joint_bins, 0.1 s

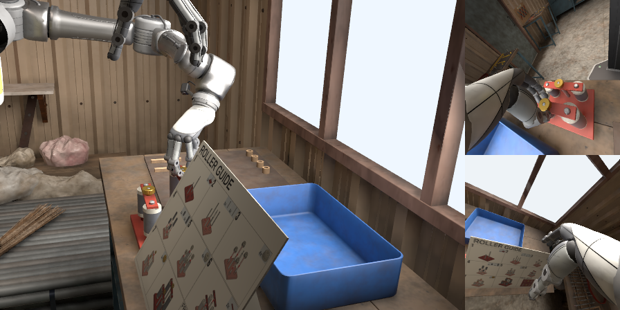R joints 66 82 -28 98 -101 91 -147, 596 -371 470, 0 0 -100, 100 -6 0, 104, tips 9 -10 133, 25 112 135, 7 113 135, -11 113 131. L joints 79 31 -73 86 115 -65 -58, 602 -46 163, 0 1 -100, 49 87 1, 27, tips 15 -30 134, 26 -73 136, 7 -72 135, -11 -47 60. Torso joints 782. Base. Camera 716 -1088 569, 0 94 -33, 100 1 4

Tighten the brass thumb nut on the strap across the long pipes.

128 128 128 128 128 128 128 255 128 128 128 128 128 128 128 128 128 128 128 128 133 136 114 145 104 154 177 74 128 128 128 128 128 128 128 128 128 128 128 128 128 128 128 128
